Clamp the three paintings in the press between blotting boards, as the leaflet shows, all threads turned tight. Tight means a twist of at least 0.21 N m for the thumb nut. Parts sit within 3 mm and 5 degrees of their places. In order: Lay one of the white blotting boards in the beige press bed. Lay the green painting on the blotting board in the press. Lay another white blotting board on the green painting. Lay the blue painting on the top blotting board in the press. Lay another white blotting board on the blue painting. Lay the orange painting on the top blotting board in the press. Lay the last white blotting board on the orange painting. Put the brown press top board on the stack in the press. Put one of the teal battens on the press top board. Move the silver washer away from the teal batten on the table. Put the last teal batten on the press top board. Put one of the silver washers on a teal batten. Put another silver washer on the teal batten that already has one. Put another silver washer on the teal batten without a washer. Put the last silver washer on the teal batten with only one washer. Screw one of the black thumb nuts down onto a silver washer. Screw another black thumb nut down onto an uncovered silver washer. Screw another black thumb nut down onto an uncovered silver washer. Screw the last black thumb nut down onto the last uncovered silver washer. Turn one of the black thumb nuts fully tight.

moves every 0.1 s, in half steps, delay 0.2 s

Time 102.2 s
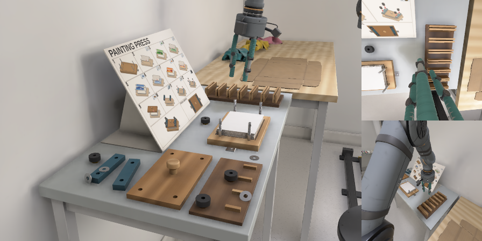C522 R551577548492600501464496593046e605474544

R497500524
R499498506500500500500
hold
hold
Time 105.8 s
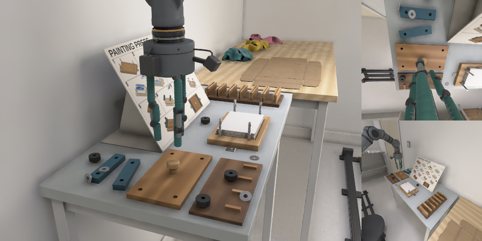C522 R494577418500600499459501591046e547479411

R500500500
hold
hold
hold
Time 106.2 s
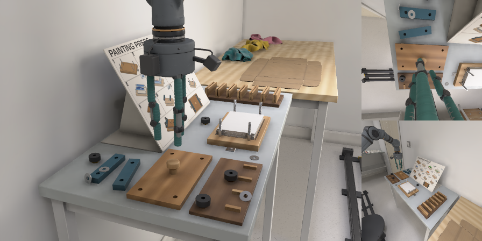C522 R494577419500600499459501591046e548479411

R501528506500508500500
R501558510500514500500
R500576512500514500500
R501574508500510500500
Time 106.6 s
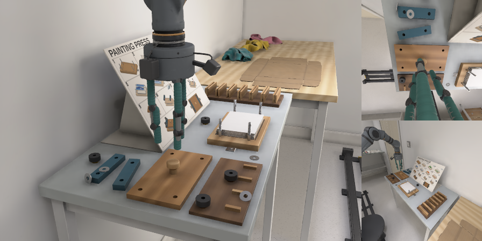C522 R495583420500600499464502593046e546482412

R501560504500506500500
R502542502
R500520500
R500506500
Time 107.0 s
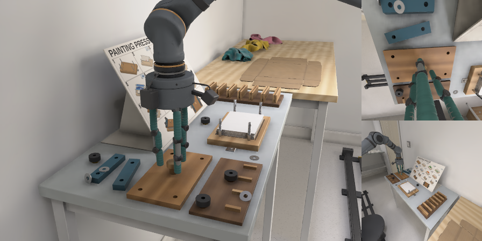C522 R495596421501600499469502595046e542488413

hold
hold
R500500500502500502472
hold
R500498500500500500500
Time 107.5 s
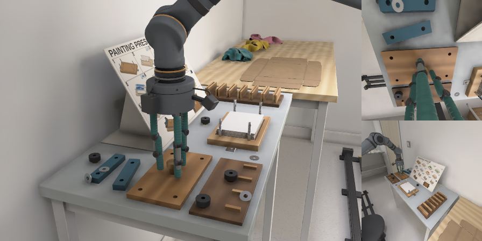C522 R495597421500600499469501595046e542488413

R500500500
hold
hold
hold
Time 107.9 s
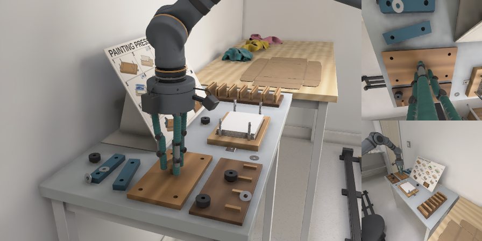C522 R495597421500600499469501595028e542488413

hold
R500486500
R500460500
R508432513
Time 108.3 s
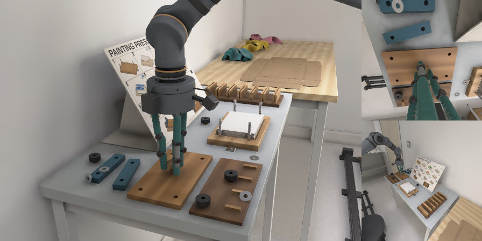C522 R495596421500600499469501595028e542488413

R528414534
R550420561
R567440582
R576464595
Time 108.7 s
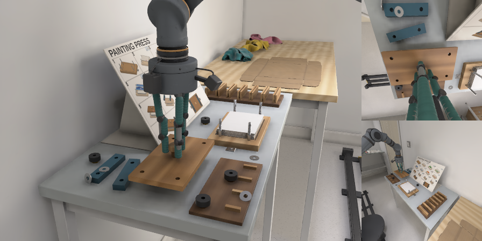C522 R498582425499600499469500595028e551477416

R579478600
R581488600
R581492600
R581494602
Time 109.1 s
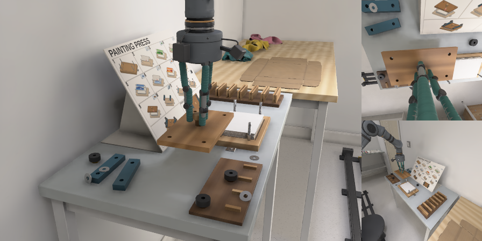C522 R514575446499600499469501595028e563469429

R581496602
R579496600
R578496596
R562504577
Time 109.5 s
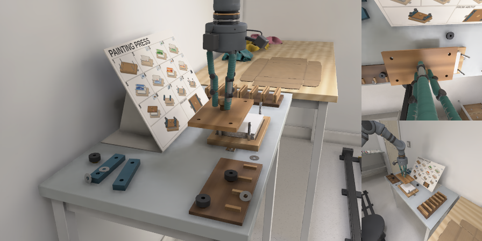C522 R532574467499600499469501595028e574467442

R540520550
R517524523
R505512507
hold
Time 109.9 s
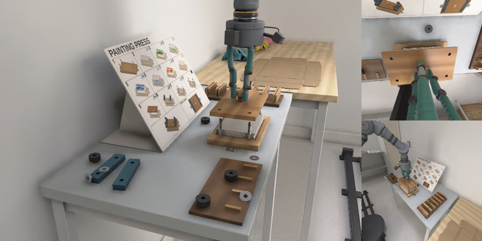C522 R543576482499600499469501595028e579469450

hold
hold
R498502498
R500506498
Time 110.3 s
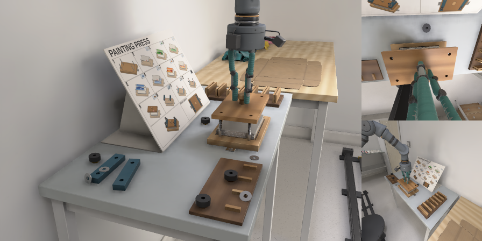C522 R544577482500600499469501595028e579469450

R500510498
R500510500502502502500
R500510500
R500508498500500500500
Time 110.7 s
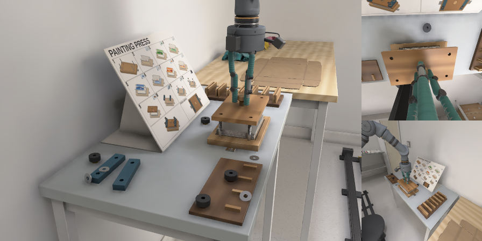C522 R544579482499600499469501595028e579469450

R500510498
R500510500
R500510500
R500510500
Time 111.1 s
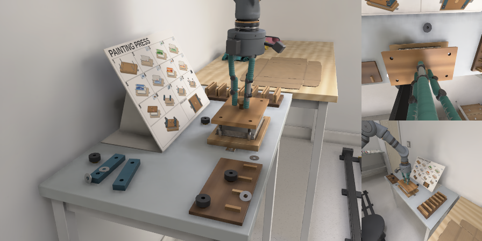C522 R544581482499600499470500595028e578470451

R500510500
R500510500
R500510500
R500510500
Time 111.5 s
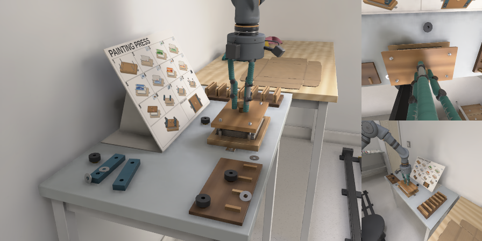C522 R544584482499600500470500595028e577471452

R500510500
R500510500
R500510500
R500508498
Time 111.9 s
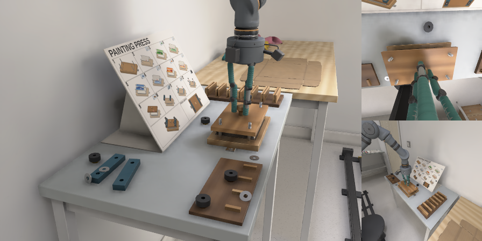C522 R544586482499600499470500595028e576473452

R502504498
hold
hold
R500500500
